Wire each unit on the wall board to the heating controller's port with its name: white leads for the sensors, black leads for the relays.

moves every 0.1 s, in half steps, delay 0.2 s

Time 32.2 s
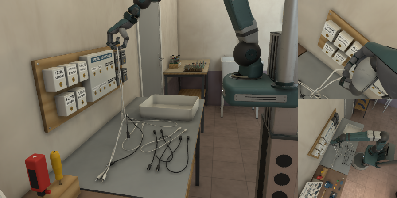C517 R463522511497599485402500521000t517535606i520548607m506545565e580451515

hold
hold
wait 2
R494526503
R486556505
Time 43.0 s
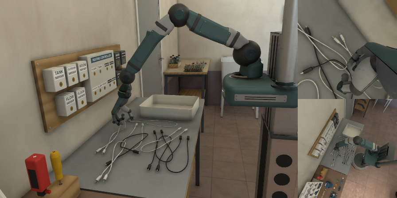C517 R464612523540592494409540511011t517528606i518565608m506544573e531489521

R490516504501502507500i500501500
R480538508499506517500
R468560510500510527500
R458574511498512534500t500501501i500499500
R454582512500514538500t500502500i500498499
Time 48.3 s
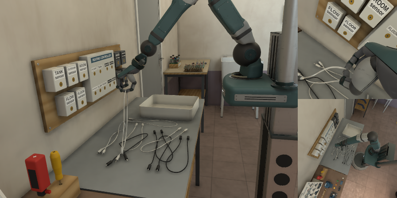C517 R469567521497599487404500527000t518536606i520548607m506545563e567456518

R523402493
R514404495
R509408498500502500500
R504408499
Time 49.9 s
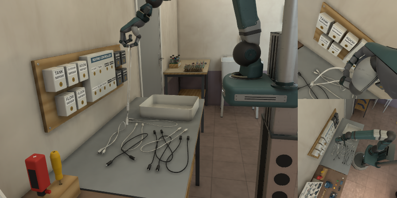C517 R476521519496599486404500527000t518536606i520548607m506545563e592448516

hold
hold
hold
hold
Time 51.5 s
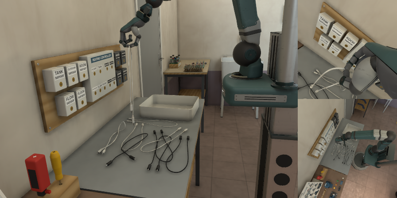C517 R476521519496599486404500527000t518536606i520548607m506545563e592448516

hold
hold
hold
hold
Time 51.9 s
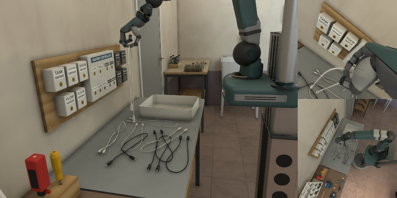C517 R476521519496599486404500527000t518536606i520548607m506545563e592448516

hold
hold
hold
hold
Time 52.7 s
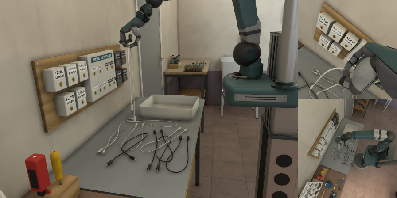C517 R476521520496599486404500527000t518536606i520548607m506545563e592448516

R497500473500494500500
R493500442500486500500
R487498412501478499500
R484500390501474499500
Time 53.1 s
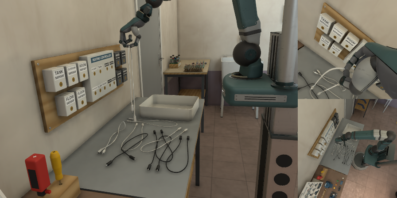C517 R475521517497599486403500525000t518536606i520548607m506545563e592448515

R485504379501472501500
R485508373501472501500
R486518378501474501500
R486530386500476500500
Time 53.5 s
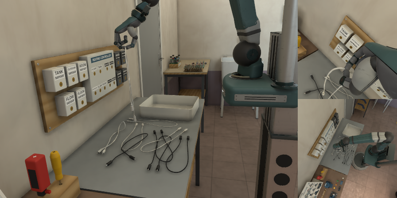C517 R472521496500599487400501507000t518536606i520548607m506545563e587449513

R488542395500478500500
R490550403501480501500
R493558415501482501500
R496566428500486500500
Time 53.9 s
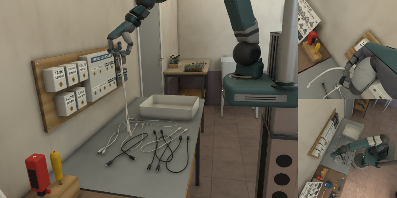C517 R469527473502599489401501489000t518536606i520548607m506545563e579451508

R505578463
R514584498
R519582524499502501500
R521578541499506501500
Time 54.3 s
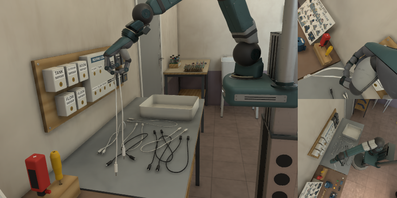C517 R468542459503599490402501479000t518536606i520548607m506545563e571455502

R523578549500508500500
R524578556500510500500
R528578566500512500500
R532578574500512500500
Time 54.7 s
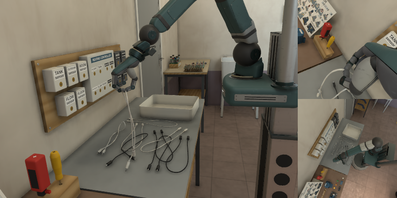C517 R473559466502599490401500483000t518536606i520548607m506545563e568456503

R536576581500514500500
R538576590500516500500
R539576594500518500500
R538574592500520500500
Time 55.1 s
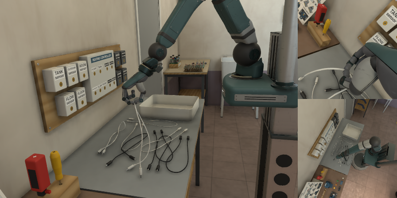C517 R481578484501599489400500494000t518536606i520548607m506545563e562459507

R537578588500520500500
R534582582501518499500
R530588575501516499500
R528590566500516500500
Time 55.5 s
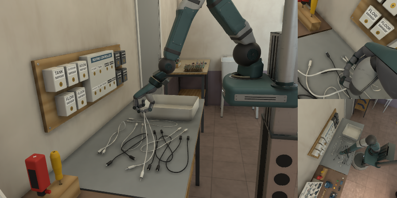C517 R488593500499599489400500507000t518536606i520548607m506545563e556462511

R524596556500514500500
R519598548500510500500
R515598540501508501500
R513590532501508501500
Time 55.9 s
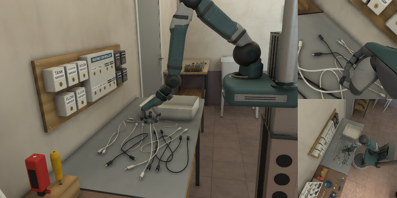C517 R494613514499599489402501519000t518536606i520548607m506545563e542475517

R512570525500506500500
R508548517500504500500
R504524510
hold
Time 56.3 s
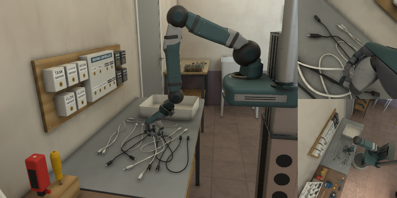C517 R497632520498599489403501524000t518537605i520548607m506545563e530492522

hold
hold
hold
hold
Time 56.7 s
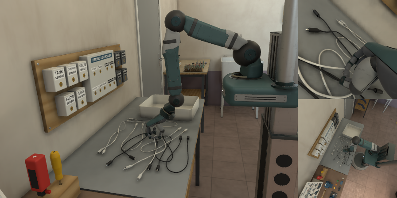C517 R497635522498599490403500525000t518537605i520548607m506545563e528495523

R500498500500500500500
hold
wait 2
Rt500504502i500496501m500500501
Rt500486516i497516516m500499505
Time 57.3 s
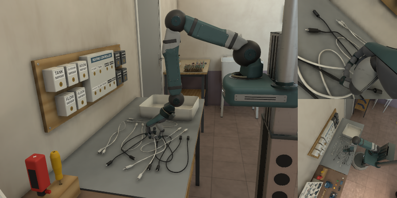C517 R497635522498599490403500525000t518537605i520548607m506545563e528495523

Rt500462519i494544519m500499510
Rt498454513i495550513m500500507
Rt499468504i498536502m500500504
Rt498485499i501516498m500500504
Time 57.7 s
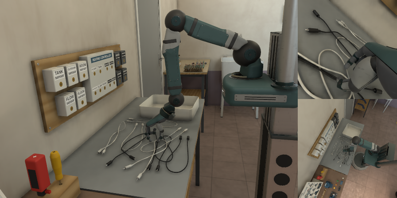C517 R497635522498599490403500525030t518514624i515576626m506543569e528495523

Rt499494498i502508497
hold
hold
Rt500499500
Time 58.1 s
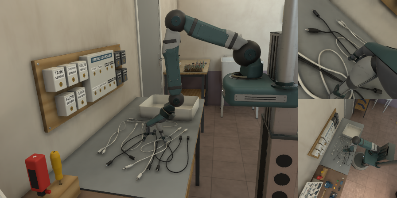C517 R497635522498599490403500525068t516489623i515600625m506543574e528495523

R500490500t500503501i500502500
R500466500
R499440499500498497500t500508501i500496500
R496414493502494493500i500494500
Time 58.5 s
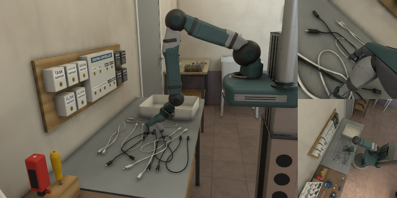C517 R497633522498599490403500525068t515490624i516602625m506544574e529494523

R491406478502488485500t500511500i500487498
R482416457506476471500t500511495i500487492
R475430439508464458500t500512491i500486486
R471440432509460454500t500513483i500489485
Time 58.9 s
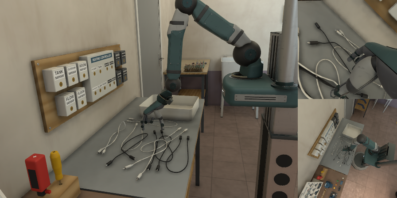C517 R496613517510599493402511515048t516502624i516588623m506544574e543473519

R472448431508462455500t501511486i501490490
R476456438508466461500t500511490i501490495
R480464448506470468500t501511496i501491499
R486474461504478475500t501506499i501495500
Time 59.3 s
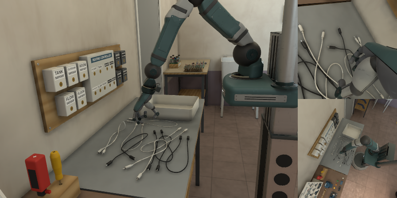C517 R491601504541591506410542490026t516517608i516574608m506544574e547470511

R493484474502488485500t501507500i501495500
R498492489502494493500t499498500i500498499m500500499
R500498497t499497500i500498500m499500500
R500500500500500500500t500501500
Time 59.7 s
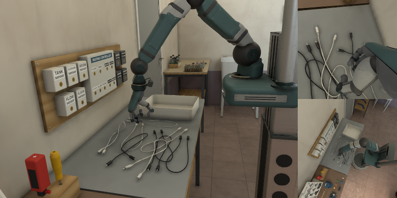C517 R490597498552585513418553481015t517525607i517567608m506544574e545472508

hold
Rt501504500
Rt500501499i500498499m501500500
R500502500t500501500i500499500
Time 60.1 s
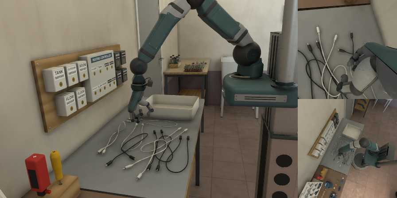C517 R490597498552585513418553481014t517526607i517567608m506543574e545472508

Rt500502499i500498499
Rt501505499i501496499m500500497
Rt500501500i500501500m499500500
Rm500500501
Rm500500502
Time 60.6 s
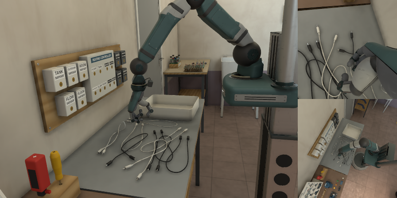C517 R490597498552585513418553481011t517528606i518564607m507543574e545472508

R493516498498502510500
R482536498497506524500
R472556496494508538500
R465570497492510548500
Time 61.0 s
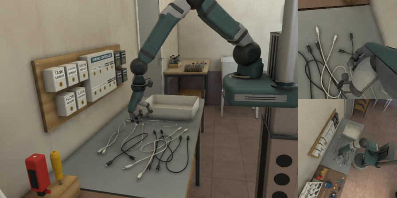C517 R489599498549586512416551481012t517528606i518566607m506543574e544472508

R463576495491510549500
R466572496489510548500
R475556496492506539500
R483540499493504528500
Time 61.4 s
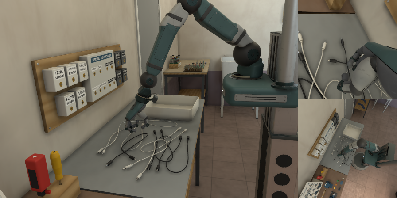C517 R481613497521598505404522486012t517528606i518566608m506543574e539478507

R492522500496504517500
R497508500
hold
hold
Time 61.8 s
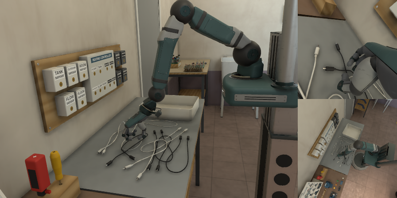C517 R476622496500600500401500489012t517528606i518566608m506543574e533486507

R495520494506490500500t501499500
R485542487513480502500t500498500i499502500
R480558481517472504500i500502500
R478564479520468504500t500498500i500502500
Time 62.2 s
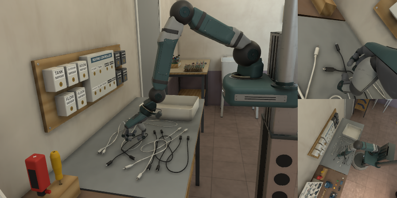C517 R475625496499600503401500484012t517528606i517566608m506543574e531491505

R484558485514476503500
R491546490508486503500
R497534494
R500526497t500505500i500495500
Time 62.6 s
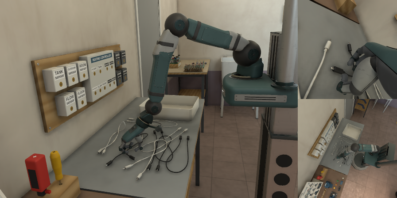C517 R471638492496599514406501466015t517526606i517569608m506543574e525502502

R500516500500500500500
Ri500495500
Ri500495500
Ri500495500
